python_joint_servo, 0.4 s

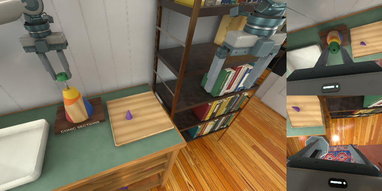R joints 121 63 -91 122 -64 105 -118, 466 -338 310, 0 -1 -100, 0 -100 1, 128. L joints 111 39 -98 87 105 -96 53, 677 262 262, 0 0 -100, 11 -99 0, 46. Torso joints 624. Base. Camera 165 -12 577, 73 -10 -67, -14 -99 0
right.servo_j([2.116, 1.102, -1.581, 2.131, -1.122, 1.829, -2.053])
right.gripper.move(0.128)
left.servo_j([1.944, 0.689, -1.704, 1.519, 1.836, -1.675, 0.933])
left.gripper.move(0.046)
torso.move(0.624)
base.move(0.000, 0.000, 0.000)

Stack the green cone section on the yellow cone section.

left.servo_j([1.922, 0.691, -1.711, 1.542, 1.814, -1.655, 0.950])
left.gripper.move(0.041)
